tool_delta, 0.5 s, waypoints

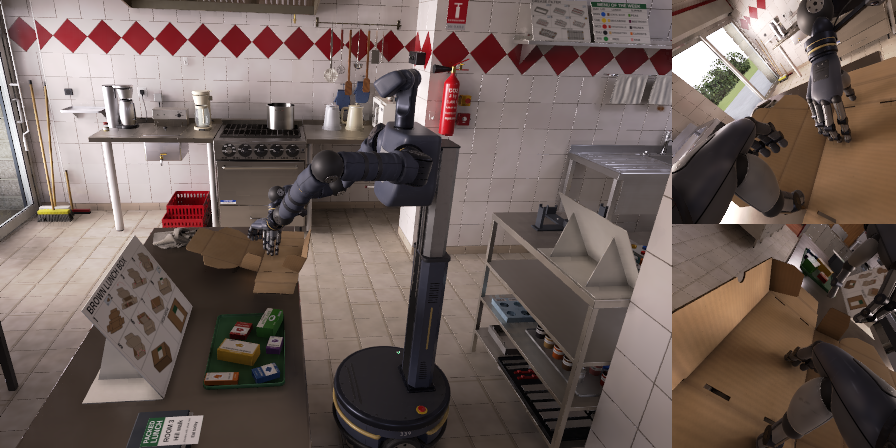R -219 843 1788, -1 100 -1, -2 -1 -100, 96, tips 15 -12 123, 21 106 124, 4 107 126, -13 107 122, -28 104 102. L -246 749 1622, -17 97 19, 63 26 -73, 61, tips 15 -9 124, 21 -85 126, 4 -85 125, -13 -86 122, -27 -88 109. Base. Camera 1740, 1 38 93, 100 -3 0

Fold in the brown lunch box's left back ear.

R500497508504501500499t501500500i500500500m500493501r500500500l500500500 L548523528477498494499t501499500i500500500m500501500r500501500 B500500500
